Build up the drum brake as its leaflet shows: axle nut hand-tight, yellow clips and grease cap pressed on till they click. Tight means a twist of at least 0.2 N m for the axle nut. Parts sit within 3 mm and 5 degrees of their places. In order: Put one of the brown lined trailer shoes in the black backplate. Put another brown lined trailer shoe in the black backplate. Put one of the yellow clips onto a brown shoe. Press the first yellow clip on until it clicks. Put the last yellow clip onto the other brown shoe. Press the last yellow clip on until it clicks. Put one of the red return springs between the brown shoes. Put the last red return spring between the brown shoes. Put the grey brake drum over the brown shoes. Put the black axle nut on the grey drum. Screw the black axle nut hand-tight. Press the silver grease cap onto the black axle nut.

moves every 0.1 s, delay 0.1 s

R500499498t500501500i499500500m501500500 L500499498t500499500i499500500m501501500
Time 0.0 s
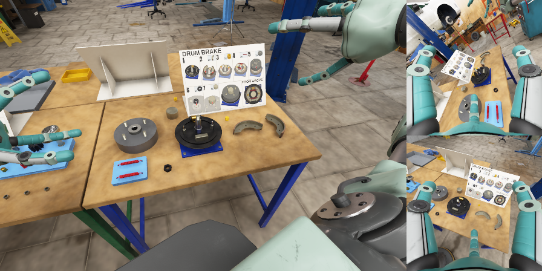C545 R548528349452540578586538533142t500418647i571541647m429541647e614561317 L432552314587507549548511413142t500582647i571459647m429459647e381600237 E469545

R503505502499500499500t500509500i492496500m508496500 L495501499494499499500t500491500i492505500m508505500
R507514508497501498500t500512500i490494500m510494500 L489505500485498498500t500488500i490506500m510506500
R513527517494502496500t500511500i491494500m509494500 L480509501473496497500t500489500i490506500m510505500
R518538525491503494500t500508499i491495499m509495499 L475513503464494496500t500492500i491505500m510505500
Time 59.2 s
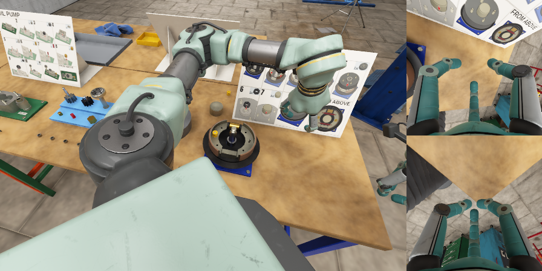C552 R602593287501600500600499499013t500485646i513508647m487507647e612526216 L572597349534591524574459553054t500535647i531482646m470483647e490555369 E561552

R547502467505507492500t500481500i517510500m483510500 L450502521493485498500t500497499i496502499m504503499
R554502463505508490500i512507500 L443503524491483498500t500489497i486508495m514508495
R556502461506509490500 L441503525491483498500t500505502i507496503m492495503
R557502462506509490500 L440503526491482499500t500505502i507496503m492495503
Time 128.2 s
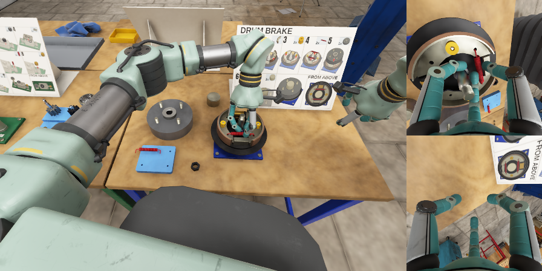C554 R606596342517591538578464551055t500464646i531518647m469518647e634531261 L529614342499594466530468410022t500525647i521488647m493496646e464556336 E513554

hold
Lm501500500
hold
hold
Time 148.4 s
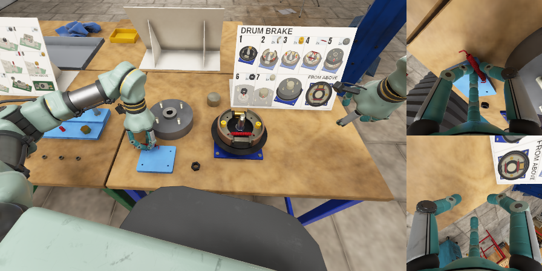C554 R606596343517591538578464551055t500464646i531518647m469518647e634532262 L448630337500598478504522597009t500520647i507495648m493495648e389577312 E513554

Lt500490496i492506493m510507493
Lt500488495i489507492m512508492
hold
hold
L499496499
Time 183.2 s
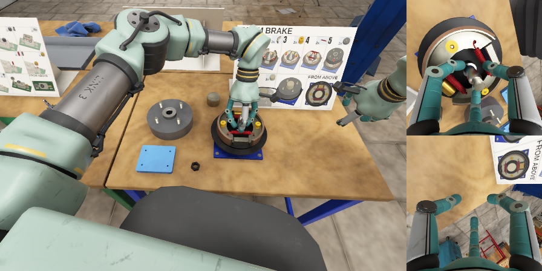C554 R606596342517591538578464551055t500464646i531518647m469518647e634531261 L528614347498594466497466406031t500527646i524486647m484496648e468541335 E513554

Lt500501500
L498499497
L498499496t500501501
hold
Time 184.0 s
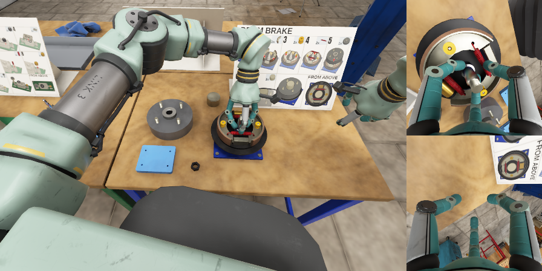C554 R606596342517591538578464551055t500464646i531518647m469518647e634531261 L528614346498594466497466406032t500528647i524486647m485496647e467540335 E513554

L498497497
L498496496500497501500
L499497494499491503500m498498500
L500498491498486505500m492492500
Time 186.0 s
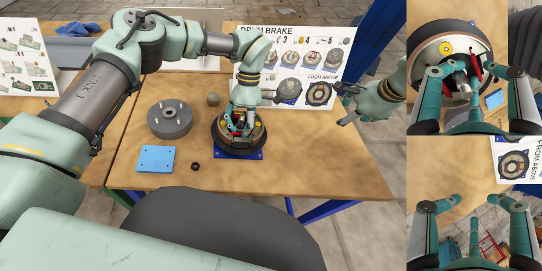C554 R606596342517591538578464551055t500464646i531518647m469518647e634531261 L528613341498593463521464409035t500527647i524486647m481490647e466540336 E513554

hold
hold
Lm503501501
hold
Lm503502500
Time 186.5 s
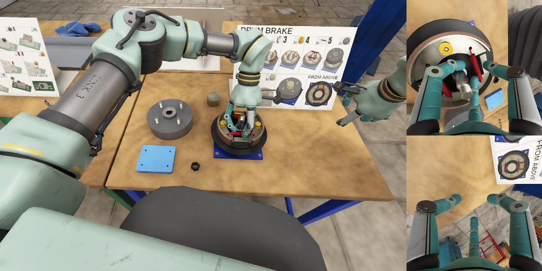C554 R606596342517591538578464551055t500464646i531518647m469518647e634531261 L528613341498593463521464409034t500527647i524486647m483490647e466540336 E513554

Lm504502499
hold
hold
hold
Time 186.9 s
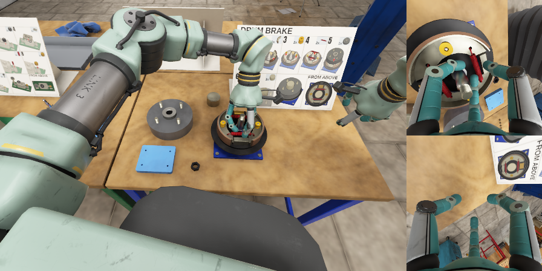C554 R606596342517591538578464551055t500464646i531518647m469518647e634531261 L528613341498593463521464409031t500527647i524486647m487492647e466540336 E513554

hold
hold
Lm503502500
hold
hold
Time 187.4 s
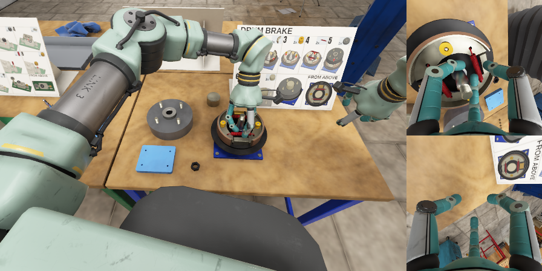C554 R606596342517591538578464551055t500464646i531518647m469518647e634531261 L528613341498593463521464409030t500527647i524486647m489493647e466540336 E513554

hold
hold
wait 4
L498499499501506497500m487493500
L498500500502513495500
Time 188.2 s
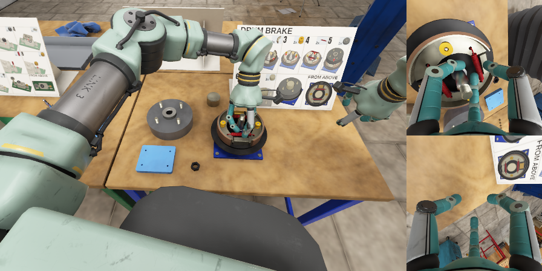C554 R606596342517591538578464551055t500464646i531518647m469518647e634531261 L528613341498593463521464409029t500527647i524486647m489494647e466540336 E513554

L497501500502518493500
L497501500502518493500m495497500
L498501500502512495500
L498501500
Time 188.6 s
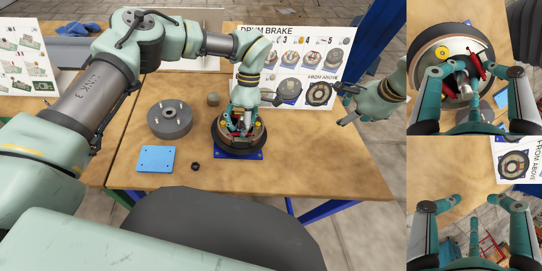C554 R606596342517591538578464551055t500464646i531518647m469518647e634531261 L528614342498594465500465406038t500527647i524486647m477487647e465540336 E513554

L499500501
L498500502
L499499502
L499499502
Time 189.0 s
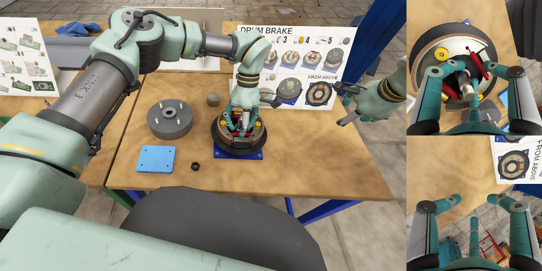C554 R606596342517591538578464551055t500464646i531518647m469518647e634531261 L528615343499594466497466406039t500527647i524486647m477487647e466541336 E513554

L499498502
hold
L498499501
L499499501
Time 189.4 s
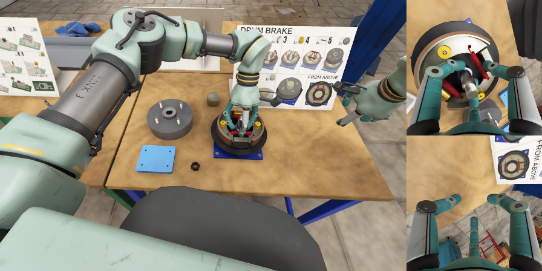C554 R606596342517591538578464551055t500464646i531518647m469518647e634531261 L528615344499594466497466406039t500527647i524486647m477487647e466541336 E513554

hold
hold
hold
L498497497
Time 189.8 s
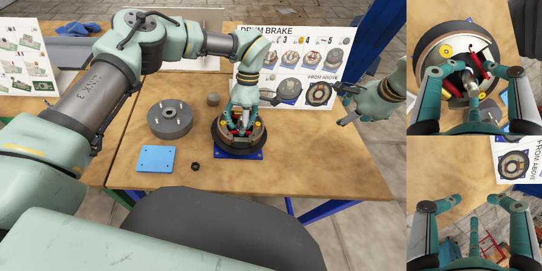C554 R606596342517591538578464551055t500464646i531518647m469518647e634531261 L528615344499594466497466406039t500527647i524486647m477487647e466541336 E513554

L498496496500500499500
L499495495502496496500
L500495494505491493500
L501496494507486491500
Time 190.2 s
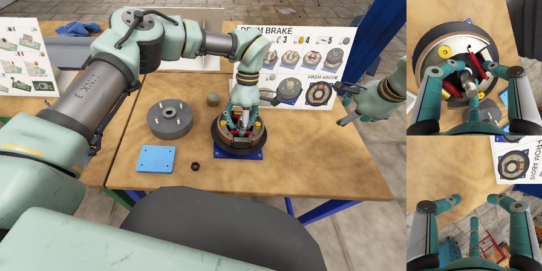C554 R606596342517591538578464551055t500464646i531518647m469518647e633531261 L528614343502594467498467406039t500527647i524486647m477487647e462540336 E513554

L502496493508485489500
L502497494507485489500
L502497495507487490500
L502497497504491494500
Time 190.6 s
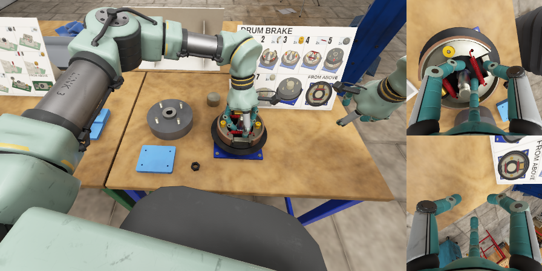C554 R606596342517591538578464551055t500464646i531518647m469518647e634531261 L530613342518596478512476404039t500527647i524486647m477487647e451541338 E513554

L501498498502496497500
hold
hold
hold
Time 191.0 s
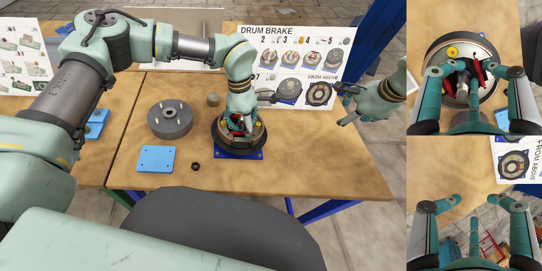C554 R606596342517591538578464551055t500464646i531518647m469518647e634531261 L531613342523596482517478404039t500527647i524486647m477487647e449541338 E513554

hold
hold
Lm503501501
hold
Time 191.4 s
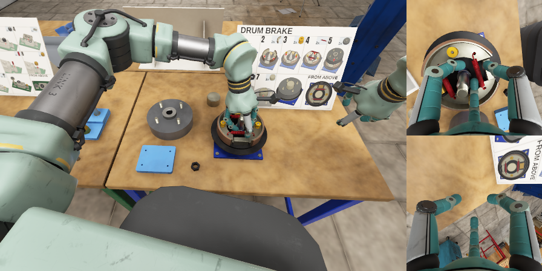C554 R606596342517591538578464551055t500464646i531518647m469518647e634531261 L531613342523596482517478404039t500527647i524486647m477487647e449541338 E513554

Lm503502500
Lm504503499
Lm504503499
hold
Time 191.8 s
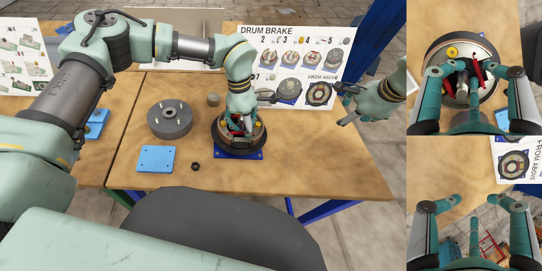C554 R606596342517591538578464551055t500464646i531518647m469518647e634531261 L531613342523596482517478404035t500527647i524486647m481489647e449541338 E513554

hold
hold
hold
L498500499498504502500t500498500i498502500m495497500
L496501500496507505500
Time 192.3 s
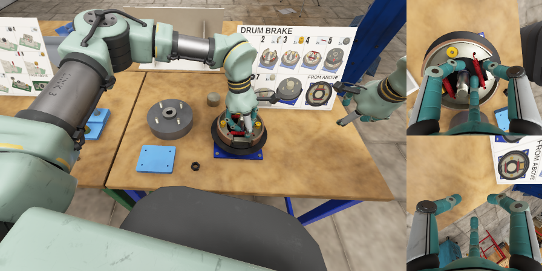C554 R606596342517591538578464551055t500464646i531518647m469518647e634531261 L531613342523596482516478404034t500527647i524486647m483490647e450541338 E513554

L494502502495510507500i498501500
L493502503495510507500
L493501503
L495500503
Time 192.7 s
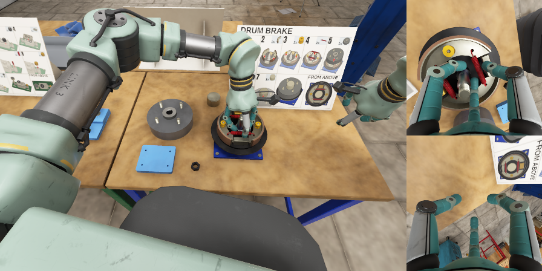C554 R606596342517591538578464551055t500464646i531518647m469518647e634531261 L529614342513596474507473404034t500525647i522487647m478488647e455541338 E513554

L496499502500501501500
L497499502
hold
hold
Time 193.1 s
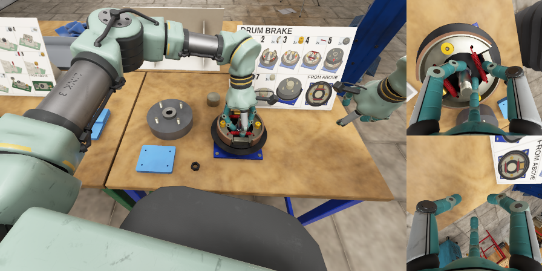C554 R606596342517591538578464551055t500464646i531518647m469518647e634531261 L528614343511596473506472404033t500525647i522487647m480489646e456541338 E513554

Lm498498501
Lm497497501
hold
hold
